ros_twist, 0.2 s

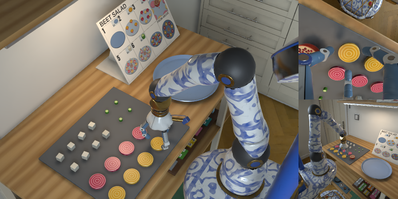R 374 18 54, -1 0 -100, 7 100 0, 66, tips 0 -42 147, 35 20 146, -35 20 146. Base. Camera -30 672 1127, 38 -55 -75, -82 -57 0

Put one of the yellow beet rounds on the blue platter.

twist: {linear: {x: 0.003, y: 0.009, z: -0.104}, angular: {x: 0.00, y: 0.00, z: 0.00}}
gripper: {position: 0.068}
thumb: {thumb_x: 0.000, thumb_y: -0.033, thumb_z: 0.004}
index: {index_x: 0.045, index_y: 0.024, index_z: 0.011}
middle: {middle_x: -0.049, middle_y: 0.024, middle_z: 0.011}
cmd_vel: {linear: {x: 0.000, y: 0.000}, angular: {z: 0.00}}
